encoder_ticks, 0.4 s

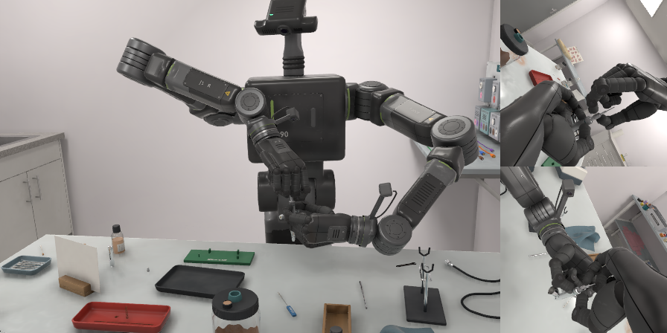R joints 121 31 -120 114 79 -41 53, 446 -36 191, -1 1 -100, 79 61 0, 7, tips 17 31 106, 18 63 108, 6 44 71, -10 41 62, -21 39 57. L joints 78 27 -114 75 -147 -58 -38, 437 -41 176, -65 -73 21, -75 67 2, 0, tips 18 -36 106, 19 -55 108, 7 -45 62, -11 -43 55, -23 -42 51. Torso joints 369. Base. Camera 1377 -72 502, -97 -5 -24, -4 100 -4
3427,2398,678,3342,2950,1584,2655,7,17,31,106,18,63,108,6,44,71,-10,41,62,-21,39,57,2938,2360,753,2902,379,1394,1620,0,18,-36,106,19,-55,108,7,-45,62,-11,-43,55,-23,-42,51,369,0,0,2048

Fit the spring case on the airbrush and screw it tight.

3235,2466,881,3219,3258,1526,1973,7,17,31,107,18,63,108,6,44,74,-10,41,65,-21,39,60,2936,2359,752,2900,378,1393,1620,0,20,-55,95,24,-35,90,7,-45,62,-11,-43,55,-22,-42,50,370,0,0,2048
